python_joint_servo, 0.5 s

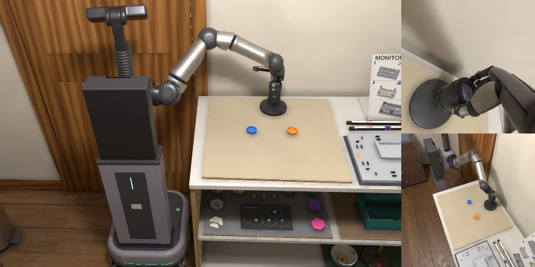R joints 148 31 -85 84 74 -63 -94, 253 -635 145, 0 0 -100, 92 -40 0, 35, tips 11 6 105, 13 71 105, 5 37 57, -8 34 51. Torso joints 636. Base. Camera -1313 -383 1174, 76 5 -64, 4 -100 -3
arm.servo_j([2.575, 0.547, -1.491, 1.458, 1.288, -1.107, -1.647])
arm.gripper.move(0.035)
arm.move_thumb(0.011, 0.006, 0.105)
arm.move_index(0.013, 0.071, 0.105)
arm.move_middle(0.005, 0.037, 0.057)
arm.move_ring(-0.008, 0.034, 0.051)
torso.move(0.636)
base.move(0.000, 0.000, 0.000)

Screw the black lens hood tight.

arm.servo_j([2.223, 0.267, -1.525, 1.698, 1.388, -0.763, -0.741])
arm.gripper.move(0.020)
arm.move_thumb(0.013, 0.020, 0.104)
arm.move_index(0.014, 0.056, 0.104)
arm.move_middle(0.005, 0.037, 0.054)
arm.move_ring(-0.008, 0.035, 0.048)
